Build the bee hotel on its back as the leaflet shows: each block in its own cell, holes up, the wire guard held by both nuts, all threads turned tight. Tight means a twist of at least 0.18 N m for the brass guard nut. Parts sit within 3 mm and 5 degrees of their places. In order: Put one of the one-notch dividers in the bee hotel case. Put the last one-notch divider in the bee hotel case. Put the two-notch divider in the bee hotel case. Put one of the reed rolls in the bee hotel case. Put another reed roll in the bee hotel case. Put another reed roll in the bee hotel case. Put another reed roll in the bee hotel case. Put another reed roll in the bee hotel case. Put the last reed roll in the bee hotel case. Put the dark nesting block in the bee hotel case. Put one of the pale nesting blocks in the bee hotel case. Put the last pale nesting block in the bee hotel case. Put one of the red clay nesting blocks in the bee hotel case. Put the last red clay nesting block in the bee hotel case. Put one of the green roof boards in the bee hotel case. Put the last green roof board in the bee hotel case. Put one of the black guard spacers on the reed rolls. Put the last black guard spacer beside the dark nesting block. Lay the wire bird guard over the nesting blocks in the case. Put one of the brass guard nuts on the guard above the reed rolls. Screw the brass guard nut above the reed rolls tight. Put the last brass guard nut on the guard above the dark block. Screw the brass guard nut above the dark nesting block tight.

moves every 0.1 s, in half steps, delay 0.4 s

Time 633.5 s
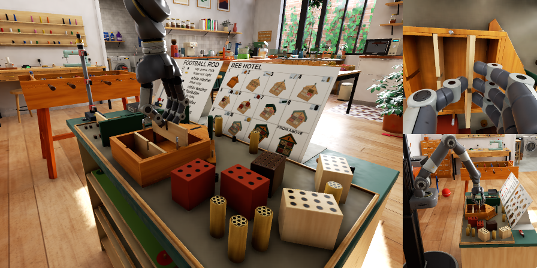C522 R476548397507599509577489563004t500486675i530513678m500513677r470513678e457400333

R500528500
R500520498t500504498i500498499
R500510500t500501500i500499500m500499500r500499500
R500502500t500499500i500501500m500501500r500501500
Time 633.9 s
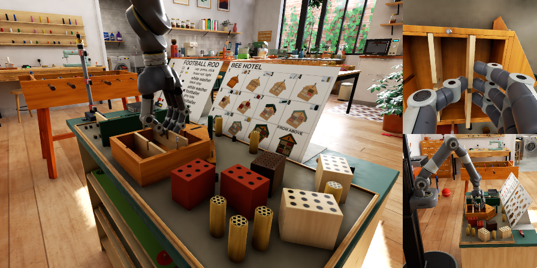C522 R476555397507599509577489563004t500486675i530513678m500513677r470513678e459403337

Rt500498500i500502500m500502500r500502500
Rt500497500i500503500m500503500r500503500
hold
Ri500502500m500501500
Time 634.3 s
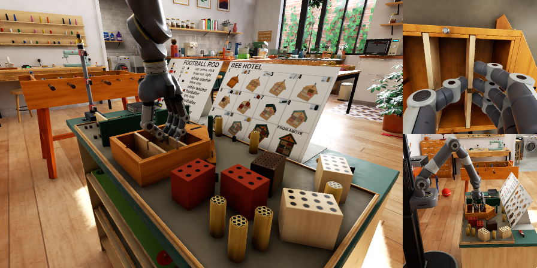C522 R476558397507599509577489563005t500485676i530513678m500514678r470514678e460406340

Rt500498500m500501500r500501500
Ri500501500r500501500
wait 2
R500484500t500496500i500504500m500504500r500504500e504492487
R496464503
R487442510
R471432523
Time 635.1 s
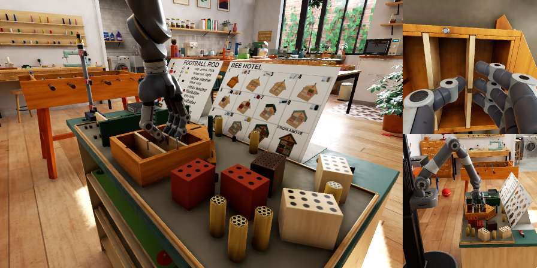C522 R476559398507599509577489563012t500481676i530517678m500517678r470517678e459406340

R451438538
R435454551
R426474558
R423490561498500500500
